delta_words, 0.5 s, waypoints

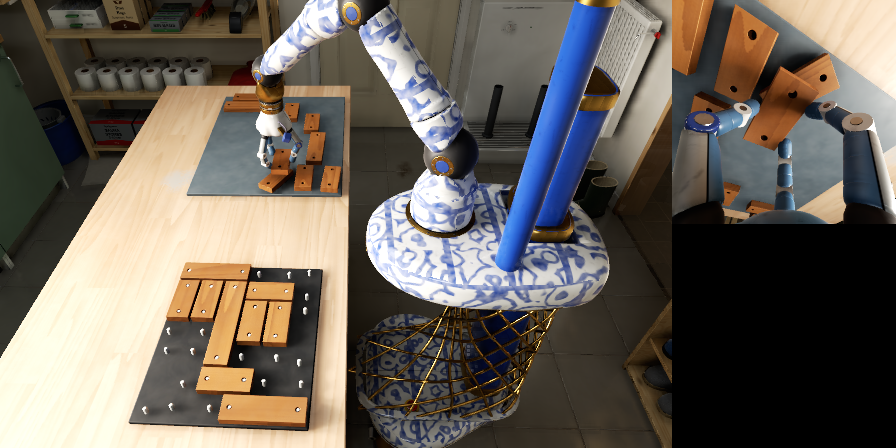R -170 756 1083, 0 100 1, -100 0 4, 56, tips 0 -39 147, 29 19 146, -29 18 146. Base. Camera 822, -1 68 73, 100 1 0

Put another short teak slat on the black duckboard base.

R left 28 up 1 near 127 tipaway 0 close 15t500508499i501495499m499495499 B500500500
